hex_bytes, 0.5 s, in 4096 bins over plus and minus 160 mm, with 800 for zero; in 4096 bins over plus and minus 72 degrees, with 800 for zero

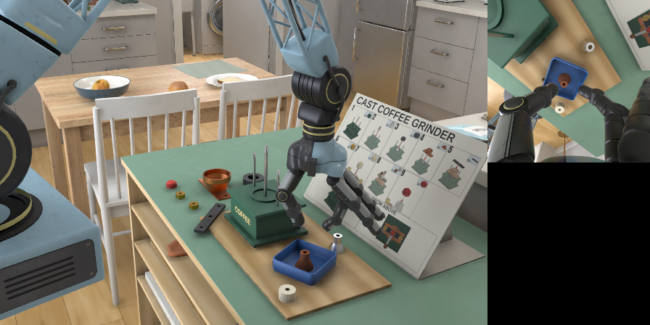R 142 543 985, 0 100 -1, 96 0 -29, 35, tips 0 -31 176, 30 125 157, 0 28 178, -30 124 157. Camera 1445, 0 39 92, 100 0 0

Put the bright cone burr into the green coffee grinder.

98A8DC84E802804A34D248008237FC8007FD7F68007DB8028008017F4
